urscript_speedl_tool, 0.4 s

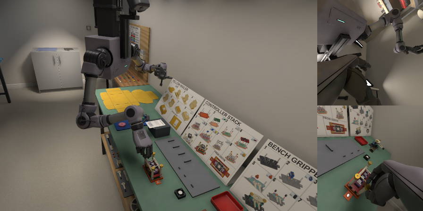R -21 639 728, 0 100 -1, 57 -1 -82, 9, tips 12 34 122, 22 65 126, 5 51 120, -12 42 56, -28 40 51. L 69 378 1256, 50 -18 -85, 83 39 40, 96, tips 15 12 123, 26 -105 124, 5 -106 125, -16 -106 122, -40 -102 103. Base. Camera 727, 3 44 90, 100 -7 0

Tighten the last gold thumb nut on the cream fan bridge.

speedl(in_tool([-0.002, 0.000, 0.001, 0.00, 0.00, -0.59]), a=5) # right
rq_move(222) # right
set_thumb([0.000, 0.000, 0.000]) # right
set_index([0.001, -0.005, 0.000]) # right
set_middle([0.000, 0.003, 0.000]) # right
set_ring([0.000, 0.000, 0.000]) # right
set_little([0.000, 0.000, 0.000]) # right
speedl(in_tool([0.000, 0.000, 0.000, 0.00, 0.00, 0.00]), a=5) # left
rq_move(0) # left
set_thumb([0.000, 0.000, 0.000]) # left
set_index([0.000, 0.000, 0.000]) # left
set_middle([0.000, 0.000, 0.000]) # left
set_ring([0.000, 0.000, 0.000]) # left
set_little([0.000, 0.000, 0.000]) # left
set_base([0.000, 0.000, 0.000])
